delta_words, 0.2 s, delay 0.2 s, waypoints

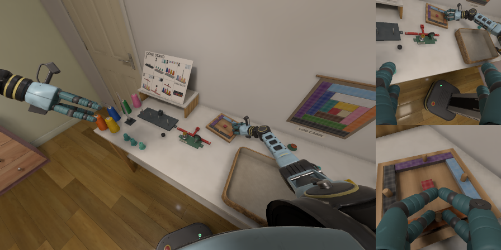R 326 648 585, -39 57 72, 88 0 47, 0, tips 19 -6 131, 19 7 130, -19 13 131, -19 -12 131. L -310 264 313, 70 68 24, 63 -41 -66, 112, tips 19 66 131, 19 -66 131, -19 -66 131, -19 66 131. Base. Camera 699, 0 73 68, 100 0 0

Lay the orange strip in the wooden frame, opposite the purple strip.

R right 3 down 5 near 2 tipaway 0 open 1t500502499i500497499m500496499r500505499 L right 0 tipaway 0 B500500500
